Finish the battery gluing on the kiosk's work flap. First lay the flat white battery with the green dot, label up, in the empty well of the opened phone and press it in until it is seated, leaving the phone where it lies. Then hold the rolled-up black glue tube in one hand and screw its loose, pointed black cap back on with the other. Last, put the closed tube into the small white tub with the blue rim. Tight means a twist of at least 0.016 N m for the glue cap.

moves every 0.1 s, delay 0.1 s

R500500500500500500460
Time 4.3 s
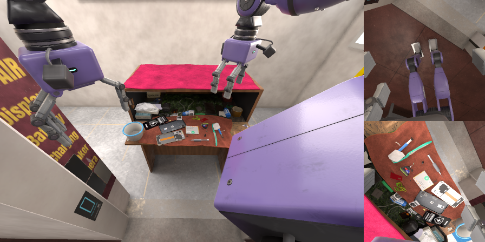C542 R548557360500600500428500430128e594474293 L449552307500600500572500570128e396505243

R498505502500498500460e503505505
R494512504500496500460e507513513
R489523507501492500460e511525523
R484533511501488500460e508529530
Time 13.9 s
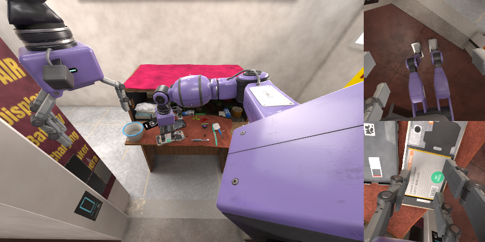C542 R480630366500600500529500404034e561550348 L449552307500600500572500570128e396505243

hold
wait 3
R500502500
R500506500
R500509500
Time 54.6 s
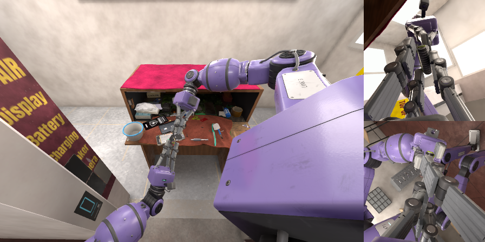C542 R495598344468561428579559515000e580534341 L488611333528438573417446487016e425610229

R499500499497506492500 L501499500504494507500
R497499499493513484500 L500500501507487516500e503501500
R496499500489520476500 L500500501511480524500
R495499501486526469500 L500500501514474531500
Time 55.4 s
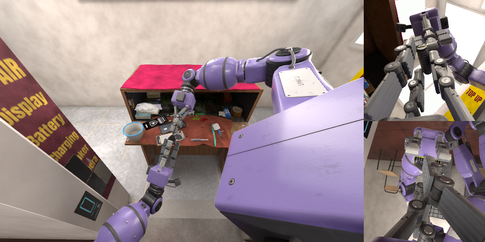C542 R492597344468561427589494456000e577533342 L488611333531437571488423437016e429613226

R495503504485529466500 L499500501515471535500
R496503504485529466500 L499499501515471535500
R497503503485529466500 L499499500516471535500
R498504503485528466500 L499499499516471534500
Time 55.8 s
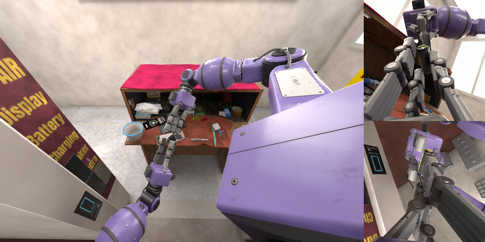C542 R491598345468561427547443432000e575533343 L488611334534437570554451431016e430616222

R499504503485528465500e494497503 L499499500516471534500
R500505503486529465500 L499499500516470535500
R500505503486529466500 L499499500516470535500e509507490
R502505502485529466500 L500499499515471534500
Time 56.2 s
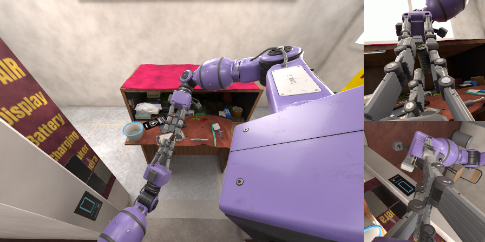C542 R490599347468561427489421439000e573532344 L487611333535438570589498454016e434619217

R502504502485528466500 L500499500515471534500
R503504502485528465500 L500499500516471534500
R503503501485529465500 L500499499516470534500
R504503500486529466500 L500499499515470534500
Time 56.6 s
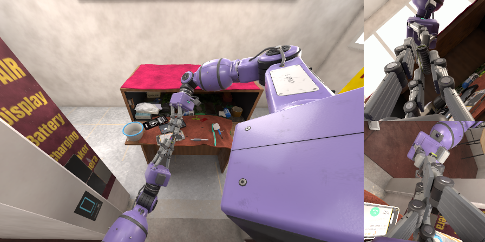C542 R492601348468561427425437481000e572532344 L487610333536440572582557507016e440623212

R505502499486528466500 L501499499515470534500
R505502499485528465500e499493500 L500499499515471535500e514506494
R505501499485529465500 L501500500515471535500
R505500498485529466500 L501500500515470535500
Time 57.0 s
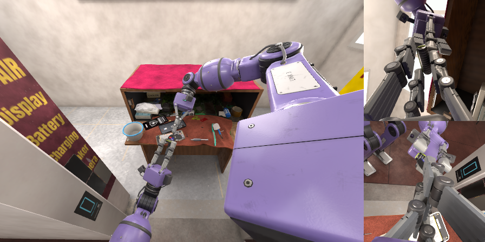C542 R493602348468561427405484528000e572530344 L487610333534442574530581550016e448626208

R505499497485529466500 L502499499515470534500
R504499496485528466500 L501500499515470534500
R503499496485528465500 L500500500515471534500
R503498497485528465500 L501501500515471534500
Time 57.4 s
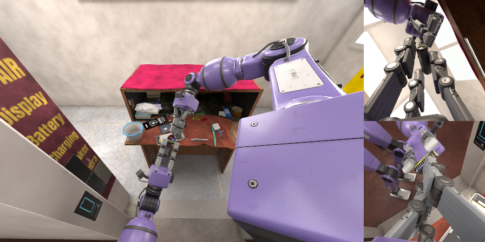C542 R495602346468561427432539562000e574528344 L488610332531441575462564566016e458629204

R503497497485529466500 L502500500515470535500
R502497496485529466500 L501500500515470535500
R501496496485528465500 L501500500515470534500
R500496497486527466500 L500501501514471533500
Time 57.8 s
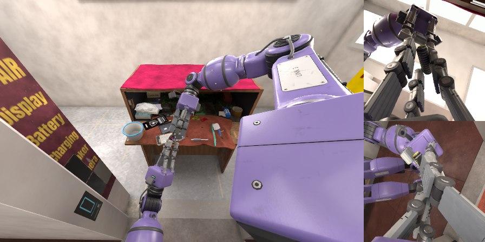C542 R496601345467561427484572567000e575526343 L488610332530440574417523552016e470630204

R500497498488523473500e500494499 L500500501512476527500
R500498498491516481500 L500500500508483519500
R500499499496508489500 L500500500504491510500
hold
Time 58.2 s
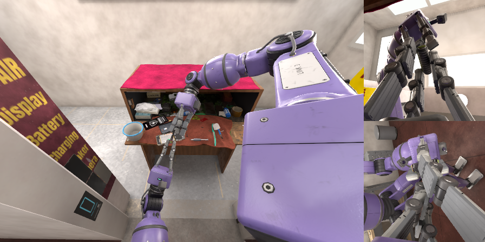C542 R496599344468561427538579548000e575524342 L489610332528439574404477518016e479629205

R500500500500500500500
hold
R500500500500500500528
hold
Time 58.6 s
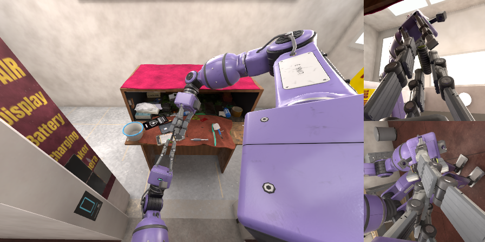C542 R496599344468561427540578548000e575523342 L489610332528439574404476517016e480629205

hold
hold
hold
hold
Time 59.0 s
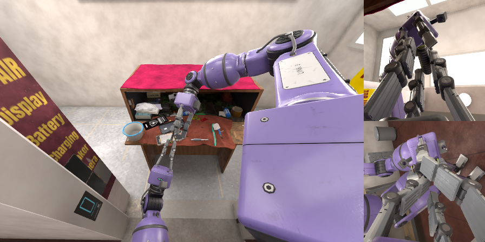C542 R496599344468561427540578548025e575523342 L489610333529439574404476517016e479629205

R500500500
hold
hold
hold
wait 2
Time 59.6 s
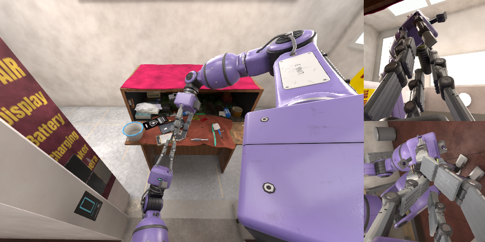C542 R496599344468561428540578548025e575523342 L489610332528439574404476517016e480629205

hold
hold
hold
hold
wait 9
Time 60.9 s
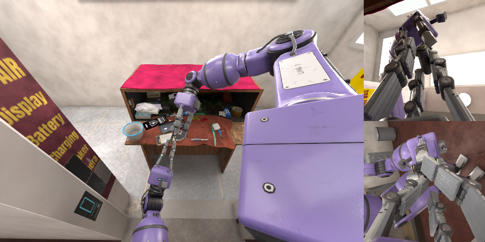C542 R496599344468561428540578548026e575523342 L489610332528439574404476517016e480629205

hold
hold
hold
hold
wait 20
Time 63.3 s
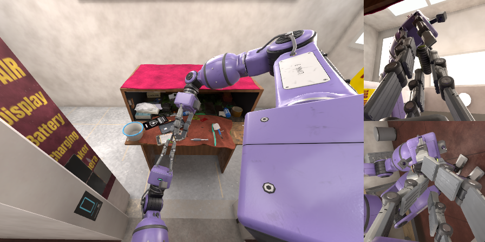C542 R496599344468561428540578548026e575523342 L489610332528439574404476517016e480629205

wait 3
R501498502
R502497505
R503495507
R503494507 L499502499
R503493508 L499503498500499501500
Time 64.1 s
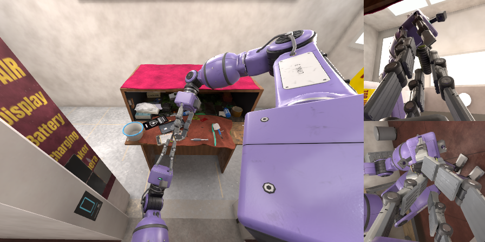C542 R497599345468561427540578548026e575523342 L489609333528439574404476517016e480629205

R503493508 L498504498
R501497504
hold
hold
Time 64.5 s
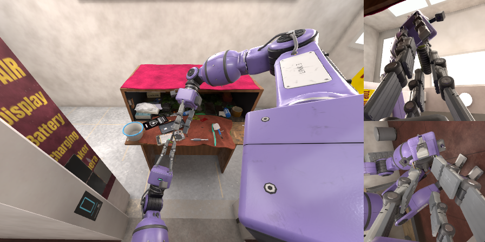C542 R498596347468561428540578548031e575523342 L488610333528439574404475516016e480629205

hold
R500501500503494508484 L500499500498506493500
R500502501507486516500 L500499500494512486500
R499503503511479525500 L500500500491517480500
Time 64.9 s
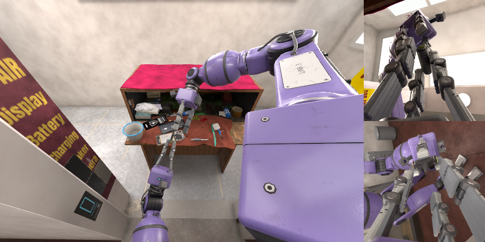C542 R498597347468561428538578549034e575523342 L488610333528439574404477517016e479629205

R499503503514473532500 L499499500489522474500
R498503503515470536500 L499499499488524471500e476501497
R497503503516470536500 L499499500487525471500
R496502502516470536500 L499500500487525471500
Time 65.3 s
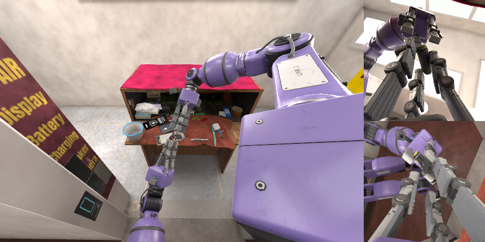C542 R497598349468561427476569568018e574525343 L488610332529440575415519549016e471630204

R497501501516470536500 L499500500487525471500
R497500501515470536500e497501501 L499500500487524471500
R497499501515470536500 L499500500487524471500
R497499500516470536500 L499500500488525471500
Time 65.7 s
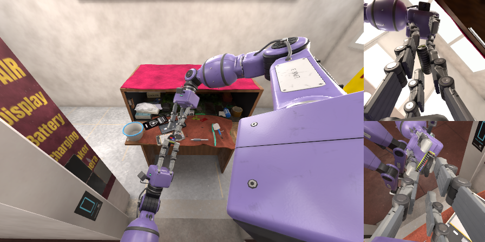C542 R496599349468561427425531559018e574527343 L488610333531442575449557565016e461629204

R498499499516470536500 L499500501488525471500
R498498499516470536500 L499500501487525471500
R499498498516470536500 L499500501487525471500
R500499498516469536500 L499501500487524471500
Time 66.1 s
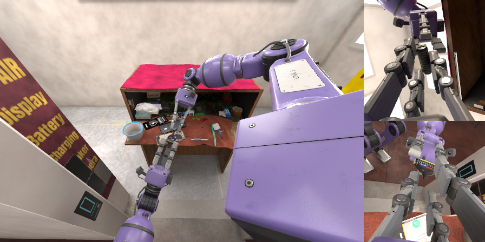C542 R494598349468561427407466513018e574528343 L487610333534442574512581558016e452628206

R501499499516469536500 L500501500487524471500
R501500499515470536500 L500500501487525470500e480493510
R502500499515470536500e503499498 L500500501487525470500
R502500499516470536500 L500501501487525471500
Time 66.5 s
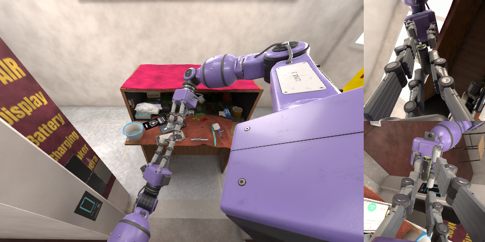C542 R495598348468561427444426463018e575530343 L487610333535441573564572527016e444625209

R502501499516470536500 L500501501487524471500
R502502500515470536500 L500501501487524471500
R501502501515470536500 L501501501488525471500
R500503502516470536500 L500500501488525471500
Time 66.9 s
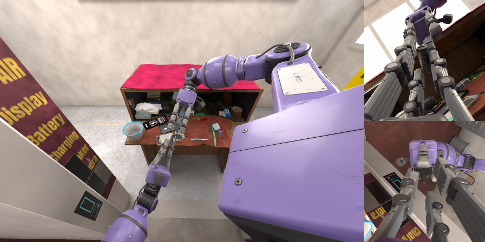C542 R496598348468561427502424435018e576530343 L487610333535440572590542491016e438622214

R500503501516470536500e499503501 L501501500487525471500
R499503501516470536500 L501501500487525471500
R498502503516470536500 L501500500487524471500
R498503503516470536500 L501501500487524471500
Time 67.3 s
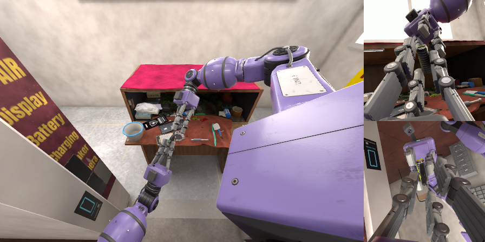C542 R495599349468561427572466440018e576532343 L487611334535438570585490449016e434619219

R497502502516470536500 L501500500487525470500e492492511
R496501502516469536500 L501500500487525471500
R495500502515470535500 L501500500488524472500
R496500501512476528500e498506501 L501500500490519477500
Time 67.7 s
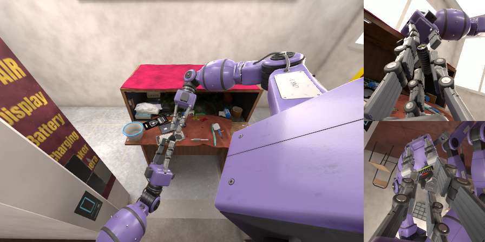C542 R494600350468561428595524479018e575536343 L488611333533437570547446430016e430616222

R497500500509483520500e498501501 L501500500493514483500
R498500500505491511500 L501500500496508491500
L500499500
hold
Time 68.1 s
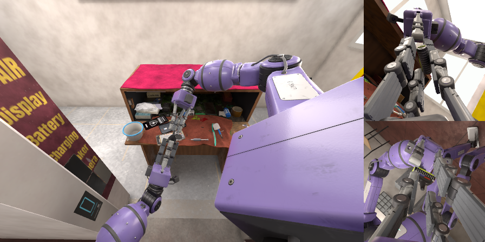C542 R493600350468561428584554509018e575538344 L488611333532436570515430430016e429614224

hold
R500501498
R499502496
R498502495
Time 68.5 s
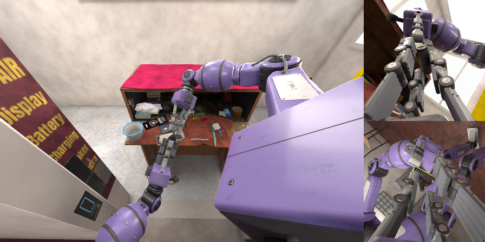C542 R493600350468561427584554509018e575538344 L488611333532437570515430430016e429614224

R498502496
R499502498
R499501499
hold
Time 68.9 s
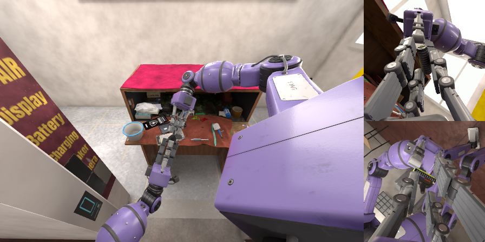C542 R492601348468561428584554509018e575538343 L488611333532436570515430430016e429614224

hold
R500500500500500500489
hold
hold
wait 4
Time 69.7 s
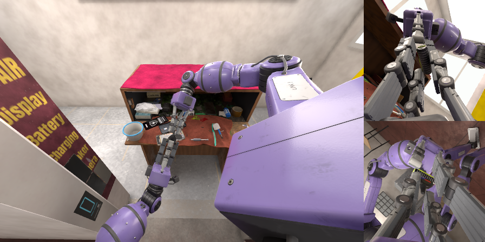C542 R492601348468561428584554509013e575538343 L488611333532436570515430430016e429614224

R500499500 L501501500500500500500
hold
hold
hold
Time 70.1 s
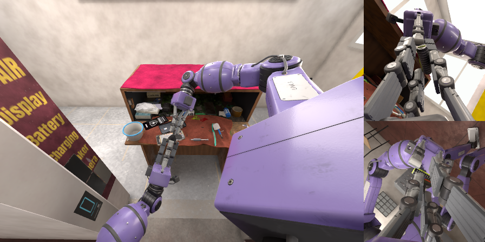C542 R492601348468561428584554509004e575538343 L488611333531436570515430430016e430615224

R501501500497506493500 L499499500502497504500
R502501500493513485500 L499499500504493508500
R503502500490519477500 L499499500506489513500
R504502500487524471500 L500500500507486516500
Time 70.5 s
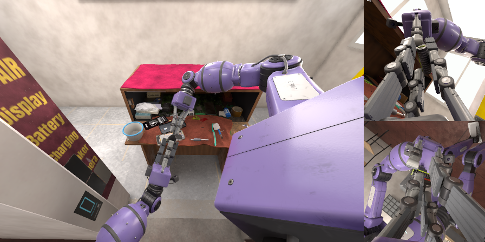C542 R492601348468561427589545498004e575537343 L488611333532436570523433429016e430615224

R505502499486527468500 L500500500507485518500
R505501499486528468500 L500500500508485518500e502501496
R505500498486527467500 L499499500508485518500
R504499498486527467500 L499499500508485518500
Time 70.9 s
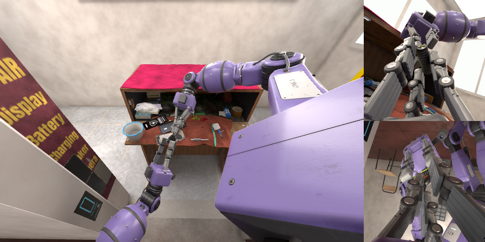C542 R494602348468561427590497458004e576535343 L488611333533437570553451431016e431616222

R504499497486527467500e502491499 L499500499508485518500
R504498497486528467500e501490499 L500499499508485518500e503501497
R503497497486528467500e502492498 L499499500508485518500
R502498497486527467500 L499500500508485518500
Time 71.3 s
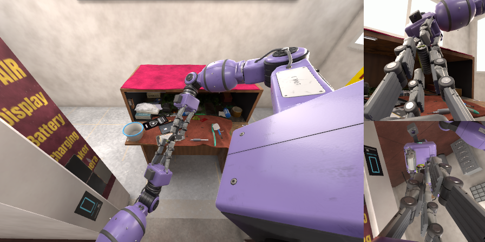C542 R496602347468561427553448433004e577532343 L487611334534438570578478442016e432618220

R501497497486527468500 L499499500508485517500
R501496497486527468500 L500499499508485517500
R500496496485527467500 L500499499508485518500
R499496497485527467500 L499499499508485518500
